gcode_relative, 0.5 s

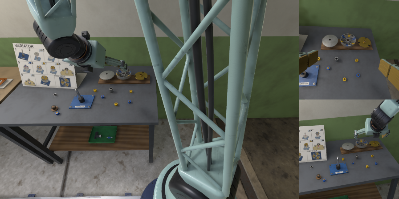R 660 -12 280, 48 -47 -74, -69 -72 1, 176. Base. Camera 45 164 691, 55 -40 -74, -59 -81 0

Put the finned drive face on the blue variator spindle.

G91 G1 X0.0 Y-0.1 Z-46.9
